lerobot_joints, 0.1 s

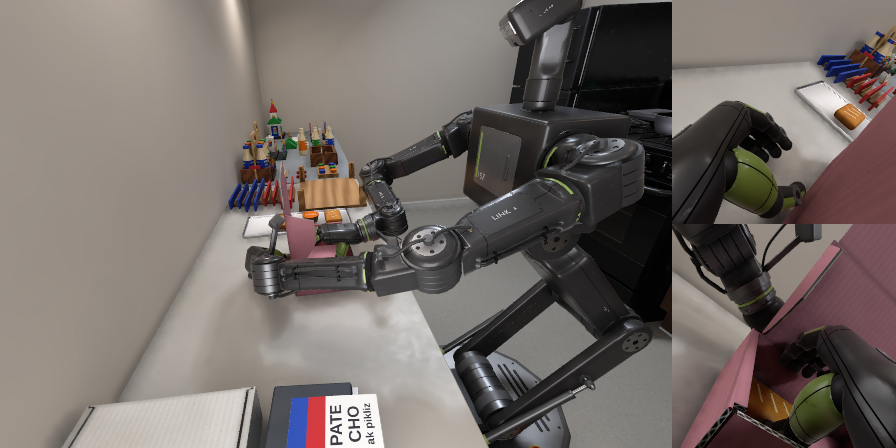R joints 63 17 -92 106 -13 -86 90, 538 29 887, 62 4 -78, 78 5 63, 63, tips 15 8 124, 21 86 125, 4 86 125, -13 86 121, -27 87 110. L joints 69 11 -71 33 136 -56 -14, 627 -25 888, -40 -78 -48, -89 46 0, 36, tips 15 -22 124, 21 -73 125, 4 -72 126, -13 -73 121, -28 -74 109. Torso joints 375. Base. Camera 518 688 1312, -6 -90 -44, -99 9 -5
{"right_j1.pos": 63.1, "right_j2.pos": 16.8, "right_j3.pos": -91.6, "right_j4.pos": 106.1, "right_j5.pos": -13.3, "right_j6.pos": -86.0, "right_j7.pos": 90.5, "right_grip.pos": 65, "right_thumb_x.pos": 15.0, "right_thumb_y.pos": 7.8, "right_thumb_z.pos": 124.5, "right_index_x.pos": 21.3, "right_index_y.pos": 85.5, "right_index_z.pos": 125.1, "right_middle_x.pos": 3.6, "right_middle_y.pos": 85.6, "right_middle_z.pos": 125.0, "right_ring_x.pos": -12.8, "right_ring_y.pos": 85.9, "right_ring_z.pos": 121.1, "right_little_x.pos": -27.2, "right_little_y.pos": 87.2, "right_little_z.pos": 109.8, "left_j1.pos": 69.3, "left_j2.pos": 11.1, "left_j3.pos": -71.3, "left_j4.pos": 32.6, "left_j5.pos": 135.8, "left_j6.pos": -55.7, "left_j7.pos": -14.4, "left_grip.pos": 37, "left_thumb_x.pos": 15.1, "left_thumb_y.pos": -21.6, "left_thumb_z.pos": 124.5, "left_index_x.pos": 20.6, "left_index_y.pos": -72.6, "left_index_z.pos": 125.0, "left_middle_x.pos": 3.7, "left_middle_y.pos": -72.1, "left_middle_z.pos": 125.5, "left_ring_x.pos": -12.6, "left_ring_y.pos": -72.9, "left_ring_z.pos": 121.4, "left_little_x.pos": -27.9, "left_little_y.pos": -74.3, "left_little_z.pos": 108.9, "t1.pos": 375.1, "forward.pos": 0.0, "left.pos": 0.0, "turn_left.pos": 0.0}

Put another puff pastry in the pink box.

{"right_j1.pos": 66.5, "right_j2.pos": 17.0, "right_j3.pos": -87.4, "right_j4.pos": 110.7, "right_j5.pos": -3.4, "right_j6.pos": -90.0, "right_j7.pos": 85.8, "right_grip.pos": 66, "right_thumb_x.pos": 15.2, "right_thumb_y.pos": 8.1, "right_thumb_z.pos": 124.5, "right_index_x.pos": 21.3, "right_index_y.pos": 85.7, "right_index_z.pos": 125.1, "right_middle_x.pos": 3.6, "right_middle_y.pos": 85.7, "right_middle_z.pos": 125.0, "right_ring_x.pos": -12.8, "right_ring_y.pos": 85.6, "right_ring_z.pos": 121.0, "right_little_x.pos": -28.2, "right_little_y.pos": 89.9, "right_little_z.pos": 108.3, "left_j1.pos": 69.3, "left_j2.pos": 11.2, "left_j3.pos": -71.3, "left_j4.pos": 32.7, "left_j5.pos": 135.8, "left_j6.pos": -55.6, "left_j7.pos": -14.3, "left_grip.pos": 38, "left_thumb_x.pos": 15.2, "left_thumb_y.pos": -21.3, "left_thumb_z.pos": 124.0, "left_index_x.pos": 20.6, "left_index_y.pos": -72.5, "left_index_z.pos": 125.0, "left_middle_x.pos": 3.7, "left_middle_y.pos": -72.1, "left_middle_z.pos": 125.5, "left_ring_x.pos": -12.6, "left_ring_y.pos": -72.9, "left_ring_z.pos": 121.3, "left_little_x.pos": -27.8, "left_little_y.pos": -74.5, "left_little_z.pos": 108.9, "t1.pos": 375.0, "forward.pos": 0.1, "left.pos": 0.0, "turn_left.pos": 0.0}
